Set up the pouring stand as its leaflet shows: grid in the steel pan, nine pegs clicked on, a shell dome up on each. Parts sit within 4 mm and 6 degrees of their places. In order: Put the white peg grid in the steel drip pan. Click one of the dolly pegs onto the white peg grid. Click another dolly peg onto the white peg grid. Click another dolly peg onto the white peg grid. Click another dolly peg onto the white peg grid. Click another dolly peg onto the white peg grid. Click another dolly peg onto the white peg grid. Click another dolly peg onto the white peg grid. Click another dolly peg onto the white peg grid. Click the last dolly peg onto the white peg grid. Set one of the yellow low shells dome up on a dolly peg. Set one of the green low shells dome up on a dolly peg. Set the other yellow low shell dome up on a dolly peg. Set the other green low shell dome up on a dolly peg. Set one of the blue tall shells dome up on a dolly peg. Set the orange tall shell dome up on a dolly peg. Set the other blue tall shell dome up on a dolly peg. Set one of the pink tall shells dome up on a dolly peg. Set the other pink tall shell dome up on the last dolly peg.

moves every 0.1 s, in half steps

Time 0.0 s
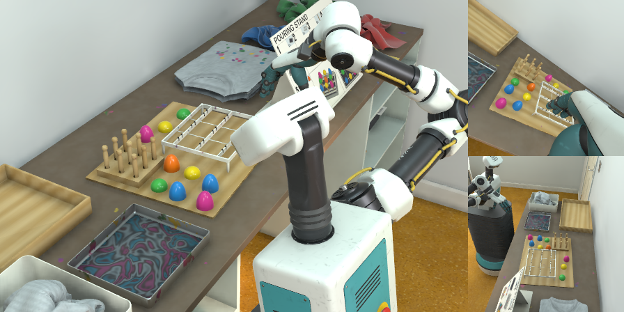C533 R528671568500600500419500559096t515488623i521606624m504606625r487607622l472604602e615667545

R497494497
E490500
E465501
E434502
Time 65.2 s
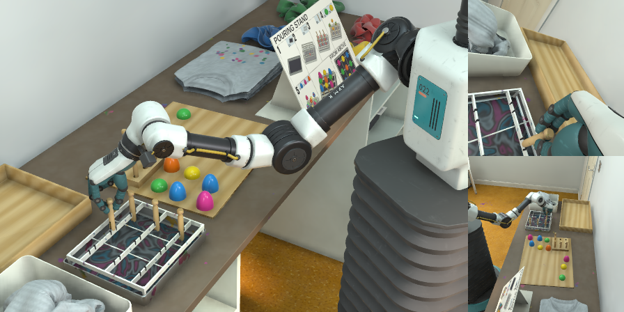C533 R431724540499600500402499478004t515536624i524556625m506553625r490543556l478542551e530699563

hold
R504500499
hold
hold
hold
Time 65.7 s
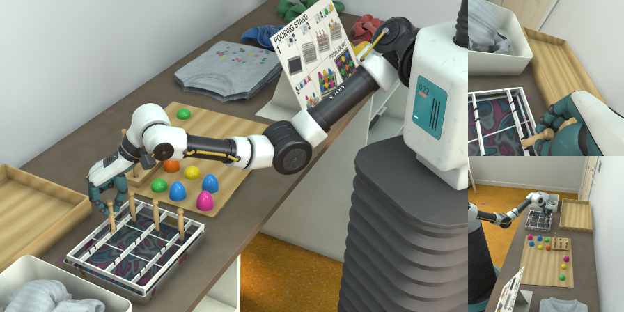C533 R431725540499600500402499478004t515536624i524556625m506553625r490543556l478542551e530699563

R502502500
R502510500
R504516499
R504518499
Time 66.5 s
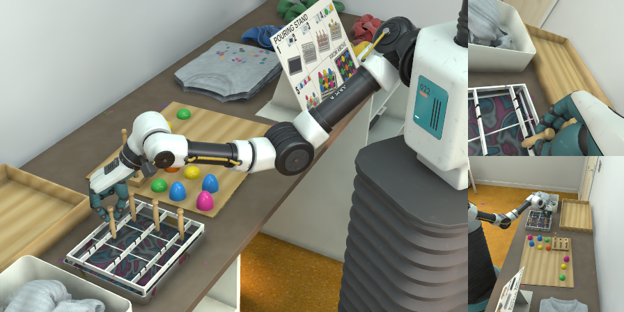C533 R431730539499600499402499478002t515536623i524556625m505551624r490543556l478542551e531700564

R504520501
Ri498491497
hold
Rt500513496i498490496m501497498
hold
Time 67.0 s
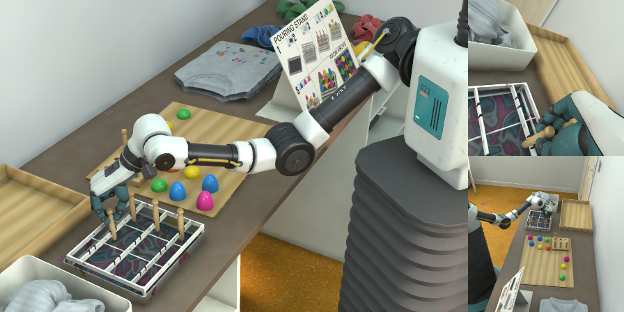C533 R431731539499600499402499478000t515537623i524556625m506549623r490543556l478542551e531700564

hold
R505508505m500498499
hold
R507508505
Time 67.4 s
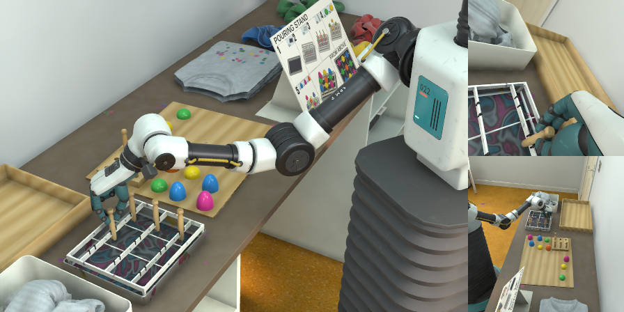C533 R431731540499600499402499478000t515537623i525556625m506549623r490543556l478542551e531701564

hold
hold
hold
R505502503t500507498i498495498m500499500
R505498503t500501500i500500501m500499500
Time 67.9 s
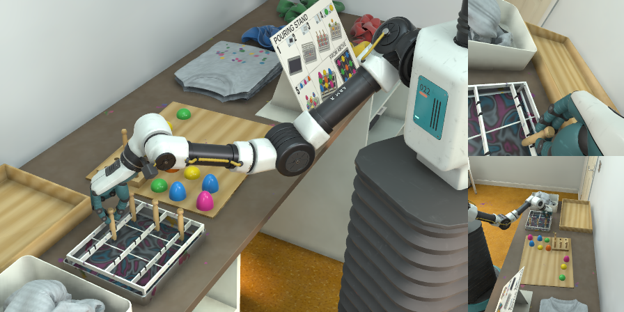C533 R432731540499600499402499478001t515537624i524557625m506549623r490543556l478542551e531701564

Rt500498500i500502500m500502500
R504494501t500496500i500503500m500504500
R504476499t500490500i500509499m501514500r500499502l500499501
R502452502m500518501r501496503l501498505
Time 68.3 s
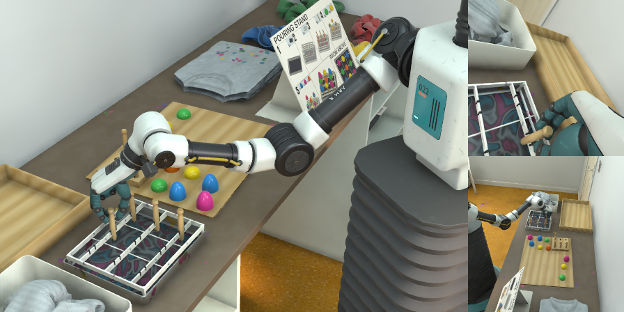C533 R432729540499600500402499478016t515530624i525564625m507558623r490542557l478541551e531701564

R500434510t500495500i499506499m500516501r500499505l501499504
R500432527i499501500m499506502r500499504l501498504
R496442556502502498500m500500501r500501505l500499504
R497454585t500500501l500499504
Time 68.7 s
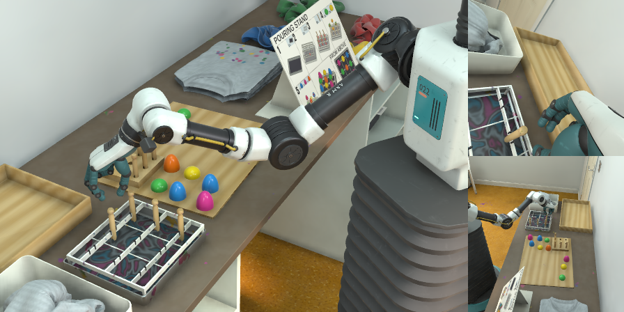C533 R431718548500600500402500479025t515527624i524567625m506568625r490541563l478539557e528698567

R499472605502502498500m500498500r500501503l500501503
R503486612r500500502l501500502
R509500611
R513510610502500500500r500499501
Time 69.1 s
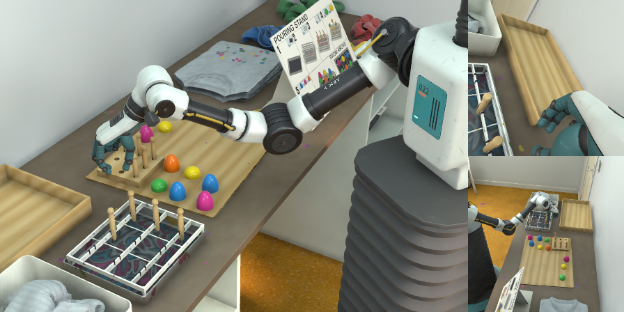C533 R432717569501600501402501479025t515527625i524567625m506566625r490541565l479539560e527699584

R517518609500498500500r500499501
R516520607
R518520607498496500500
R518520598498496502500
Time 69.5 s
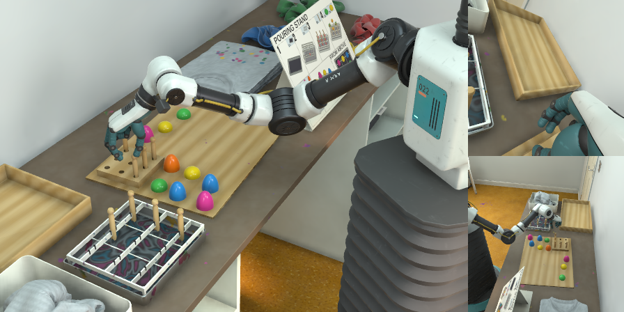C533 R435721588500600500403501478025t515527625i524567625m506566625r490540566l479539560e532700605

R515534573
R509548541500498500500
R506556515
R503548503
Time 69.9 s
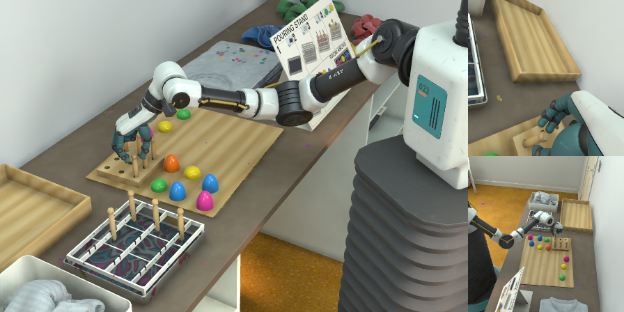C533 R436731598500600500403500476025t515527625i524567625m506566625r490540566l479539560e537700615

R502530500
R502510500
hold
hold
Rt500506499i500496500m500495500
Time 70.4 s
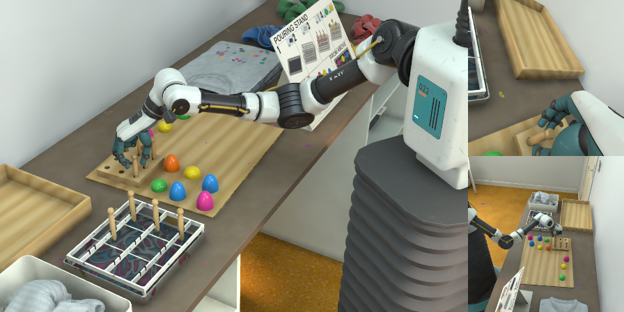C533 R436734598500600500403500476025t515527625i524567625m506566625r490540566l479539560e538701615

hold
Rt500505500i500495500m500495500
Rt500503500i500495500m500495500
Rt500503500i500495500m500495500
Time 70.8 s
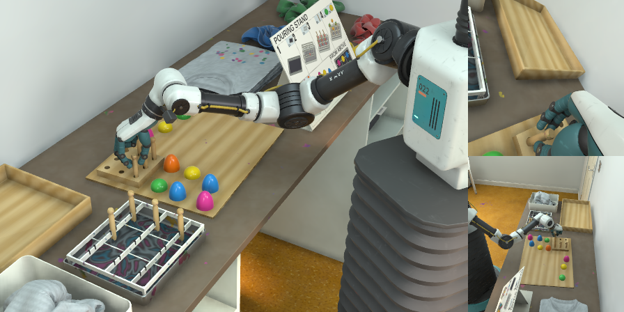C533 R436734598500600500403500476013t515533624i524561625m506560625r490540566l479539560e538701615

Rt500504500i500495500m500495500
Ri500495500m500495500
Rt500499500i500495500m500500499
Rm500501500
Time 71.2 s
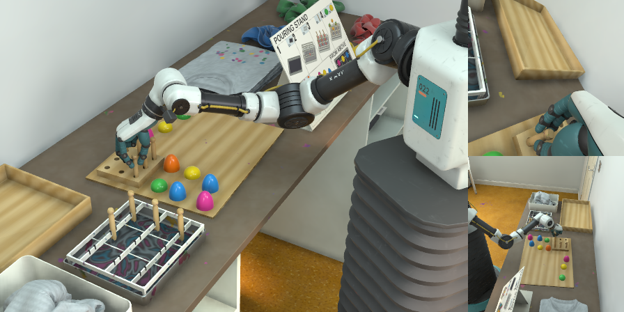C533 R436734598500600500403500476007t515534625i524556626m506556626r490540566l479539560e538701615

Rt500508498i499498499m500497499r500500499l500500499
Rt501515496i498497498m500493498r500500497l500500497
Rt501510497i499499499m500495498l501500497
R504484499t501509497i499496498m499494497r500500497
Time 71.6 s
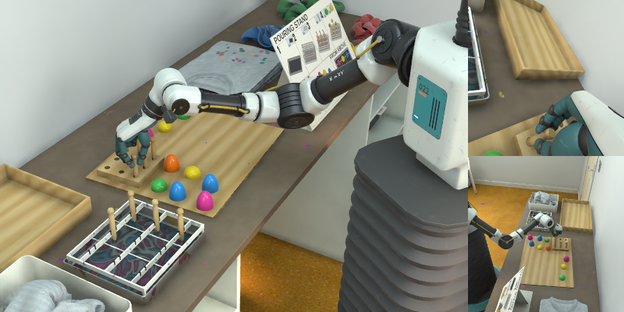C533 R436734598500600500403500476005t516536624i523556625m507556626r490540563l479539558e538701615

R504464499t500510497i499495498m499493497r500500497l501501497
R501444496t500511496
R498434490r500500497l500500498
R491440469498500502500r500500497l500500498
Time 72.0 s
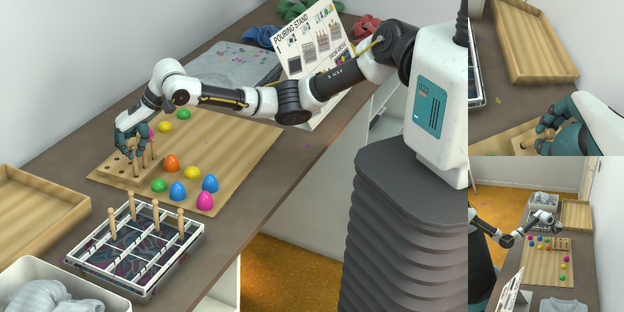C533 R436725598500600500403500476004t516536624i523555625m506556626r490540560l479539555e536699615

R480454439499500504500l500500498
R472470412499502506500
R466480397502502508500r499501498l500501498
R465480393502504508500t500512496i499495498m500493496
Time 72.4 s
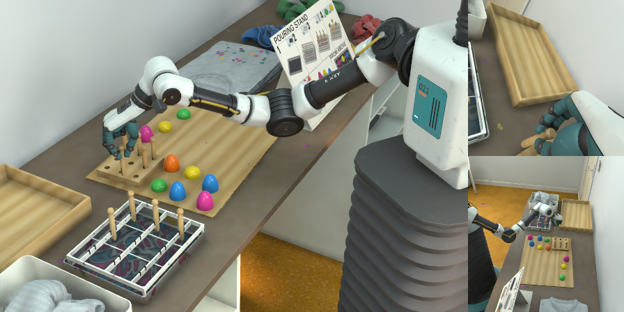C533 R430719583496600500403496477004t516537624i523555625m506556626r490540558l479540552e530699600

R463474393500504508500t499511497m500493497
R464470397500506508500r500502499l500501499
R468472396499504506500i499496499
R475480393498504502500t500512496
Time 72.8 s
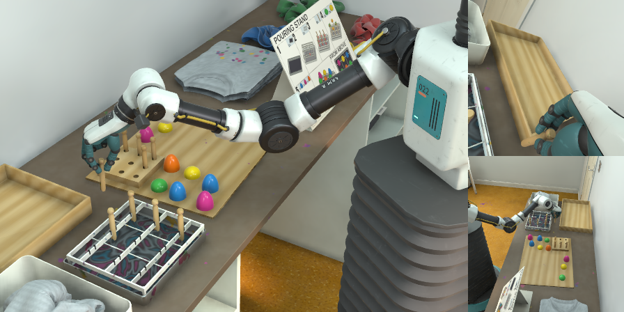C533 R422715563492600500402492480004t516536624i524555625m507556626r490542556l478541551e524695579

R485490389498502500500t499511496l500501500
R497500386498498498500m499493496r500501500
R505506386500496498500
R510512393500496498500
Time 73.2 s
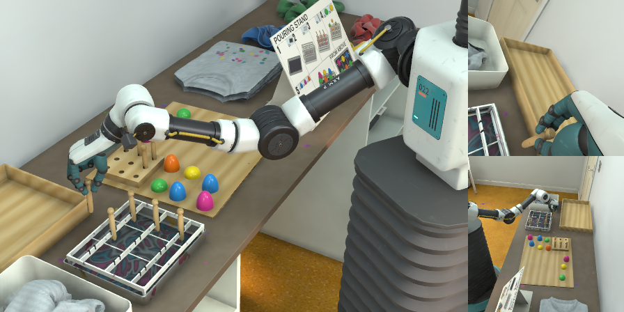C533 R420715541493600498402493480004t516537624i524555625m506556625r490543556l478542551e522689563

R516516400502494498500
R516522418
R515524441500496500500
R511522467500498500500
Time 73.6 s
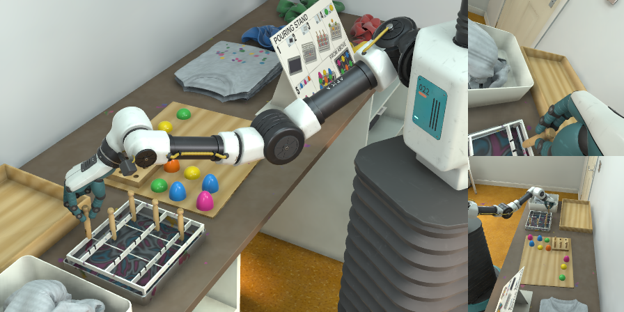C533 R422719525495600499403495477004t515537624i523555625m506556625r490543556l478542551e524685553

R507510486
R503500497
hold
hold
R504498499500492500500
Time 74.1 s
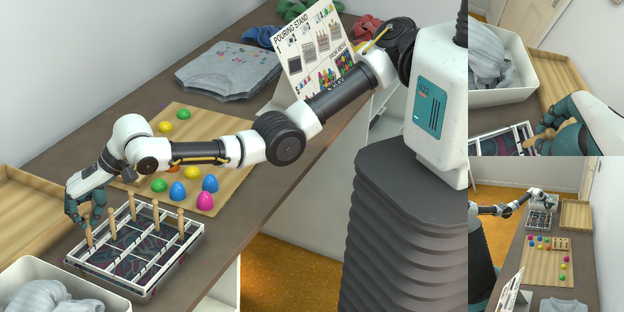C533 R423721523495600499403495476004t515537624i523555625m506556625r490543556l478542551e524685552

R504498499500486500500
R504498499500480502500
R504500499502476502500
R506500499502476502500
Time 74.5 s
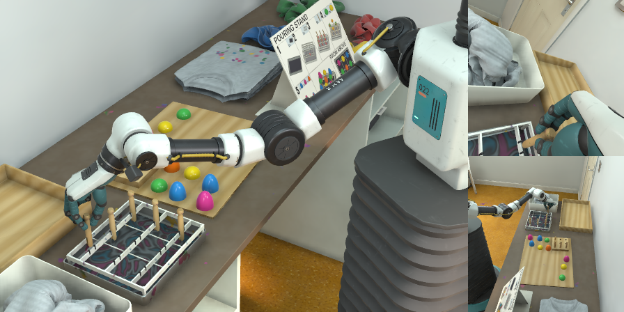C533 R423722523495600499407495464004t515537624i523555625m506556625r490543556l478542551e524686553

R504498499500482500500
R504500501500490500500
R502504502
R504506499
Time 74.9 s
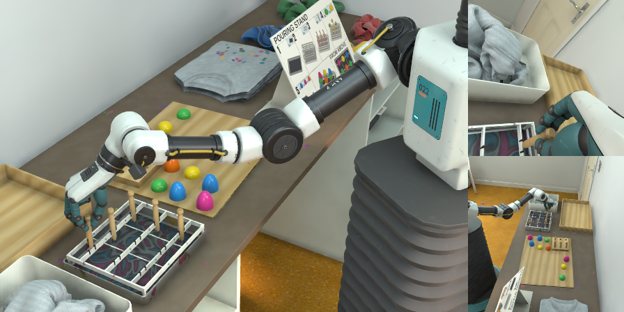C533 R423722523495600499410495457004t515537624i523555625m506556625r490543556l478542551e523686555

R504506499
R504508499
R504508499
hold
